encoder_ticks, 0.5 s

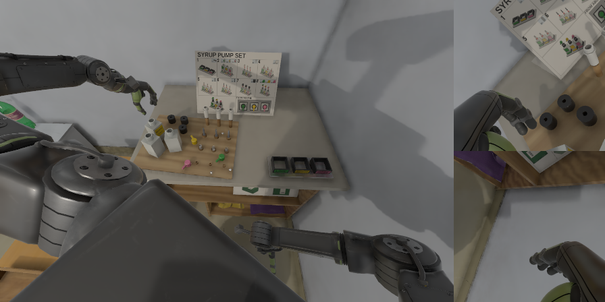R joints 56 2 -126 92 -135 94 -83, 241 -77 686, -35 -56 -75, 91 -4 -40, 96, tips 15 -12 123, 21 106 124, 4 106 125, -13 107 122, -28 104 102. L joints 48 116 -72 101 100 -29 6, 317 622 997, 1 -1 -100, -95 -32 0, 46, tips 15 -16 124, 24 -77 125, 7 -78 125, -10 -41 66, -22 -39 60. Torso joints 463. Base. Head 37 53. Camera 80 49 1424, 48 36 -80, 61 -79 0
2688,2075,618,3099,511,3113,1106,96,15,-12,123,21,106,124,4,106,125,-13,107,122,-28,104,102,2593,3364,1224,3195,3190,1716,2117,46,15,-16,124,24,-77,125,7,-78,125,-10,-41,66,-22,-39,60,463,0,0,2048,2473,2653

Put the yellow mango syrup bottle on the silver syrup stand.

2688,2076,617,3099,510,3113,1106,96,15,-12,123,21,106,124,4,106,125,-13,107,122,-28,104,102,2582,3321,1150,3146,3187,1794,2111,46,15,-16,124,24,-77,125,7,-78,125,-10,-41,66,-21,-39,60,463,0,0,2048,2473,2653
